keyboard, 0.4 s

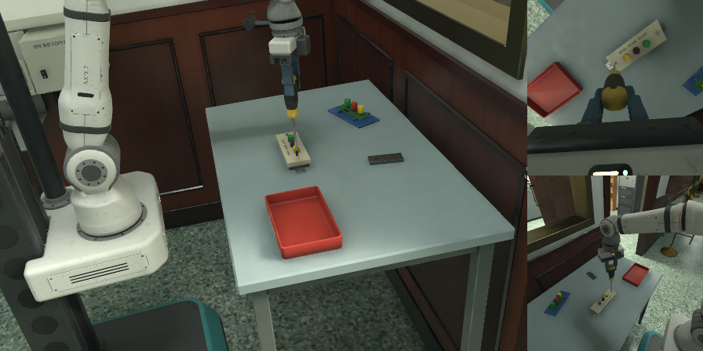R 12 445 1112, 0 100 0, 36 0 93, 31. Base. Camera 1414, -6 51 86, 99 12 0

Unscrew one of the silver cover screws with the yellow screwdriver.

> a3 f1 s3 e50 l1 x9
